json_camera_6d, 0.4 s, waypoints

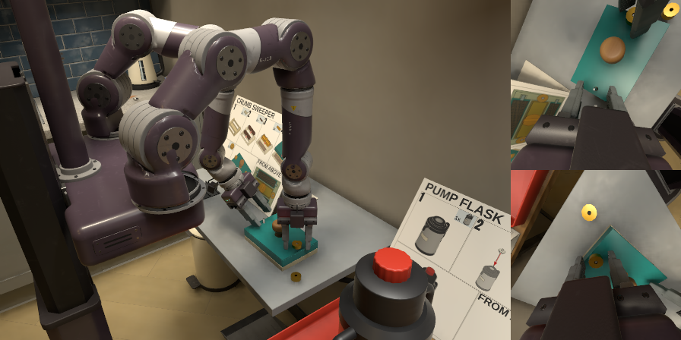R 106 186 980, 5 89 46, -99 0 10, 44. L 15 127 1078, 57 74 35, -54 66 -52, 46. Base. Camera 673, -5 -89 -46
{"right": {"position": [0.106, 0.186, 0.980], "rotation": [-0.087, 0.461, -0.883, -0.995, 0.003, 0.100], "gripper": 0.044}, "left": {"position": [0.015, 0.127, 1.078], "rotation": [0.614, -0.107, -0.782, -0.542, 0.663, -0.516], "gripper": 0.046}, "base": [0.000, 0.000, 0.000]}

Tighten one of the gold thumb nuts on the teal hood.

{"right": {"position": [0.106, 0.184, 0.979], "rotation": [-0.085, 0.462, -0.883, -0.995, 0.004, 0.099], "gripper": 0.044}, "left": {"position": [0.016, 0.130, 1.080], "rotation": [0.614, -0.104, -0.783, -0.540, 0.668, -0.512], "gripper": 0.046}, "base": [0.000, 0.000, 0.000]}
